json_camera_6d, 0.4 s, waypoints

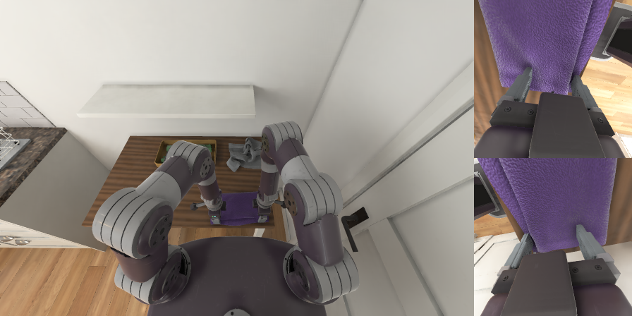R 115 255 845, -2 56 83, 0 -83 56, 89. L -92 265 836, 2 57 82, -1 82 -57, 80. Base. Head 0 52. Camera 843, 0 -61 -79
{"right": {"position": [0.115, 0.255, 0.845], "rotation": [-1.000, -0.011, -0.017, 0.000, -0.831, 0.557], "gripper": 0.089}, "left": {"position": [-0.092, 0.265, 0.836], "rotation": [1.000, -0.004, -0.022, -0.009, 0.821, -0.570], "gripper": 0.080}, "base": [0.000, 0.000, 0.000], "head": [0.001, 0.908]}

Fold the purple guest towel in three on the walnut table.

{"right": {"position": [0.115, 0.261, 0.842], "rotation": [-1.000, -0.016, -0.024, 0.000, -0.831, 0.556], "gripper": 0.079}, "left": {"position": [-0.092, 0.270, 0.835], "rotation": [1.000, -0.005, -0.023, -0.009, 0.821, -0.570], "gripper": 0.073}, "base": [0.000, 0.000, 0.000], "head": [0.001, 0.908]}
